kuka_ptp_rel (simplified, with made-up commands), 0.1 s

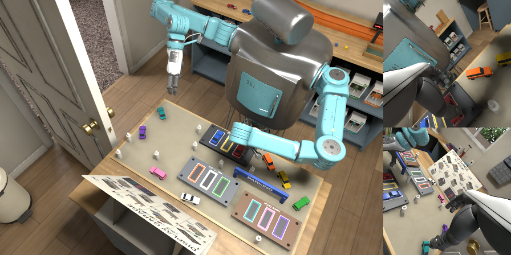R joints 126 76 -87 133 95 -76 35, 403 -250 1110, 0 0 -100, 90 44 0, 80, tips 15 0 124, 21 94 125, 4 94 125. L joints 92 25 -86 98 120 -103 -105, 370 106 946, 0 0 -100, 100 -3 0, 60, tips 15 -9 124, 21 -84 125, 4 -85 125. Torso joints 268. Base. Camera 1009 279 1910, -48 -35 -81, -62 79 2

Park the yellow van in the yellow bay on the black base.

R: PTP_REL {A1 0.05, A2 -0.06, A3 0.04, A4 -0.12, A5 0.08, A6 -0.05, A7 -0.06}
R: GRIP(79.7)
L: PTP_REL {A1 4.10, A2 2.80, A3 -4.68, A4 1.99, A5 0.68, A6 -0.51, A7 -7.14}
L: GRIP(44.4)
L: SET_thumb({thumb_x 0.5, thumb_y 1.9, thumb_z 0.0})
L: SET_index({index_x 0.0, index_y -1.5, index_z 0.0})
L: SET_middle({middle_x 0.0, middle_y -1.3, middle_z 0.0})
